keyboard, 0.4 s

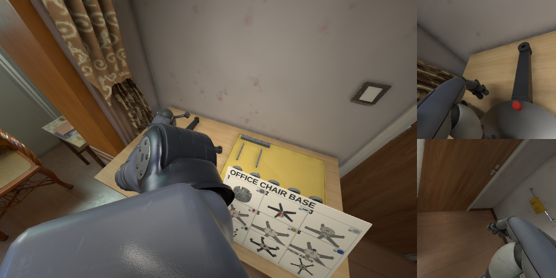R 490 237 -245, 0 100 0, 95 0 32, 96, tips 15 -12 123, 21 106 124, 4 106 125, -13 107 122, -28 104 102. L -204 654 659, 0 100 0, 20 0 -98, 73, tips 10 -7 124, 23 -94 126, 7 -94 126, -10 -40 66, -21 -39 59. Base. Head 72 48. Camera 736, 0 74 67, 100 0 0

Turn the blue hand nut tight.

L> d12 s13 q9 z9 thumb 4 6 0 B 0 0 -0.1
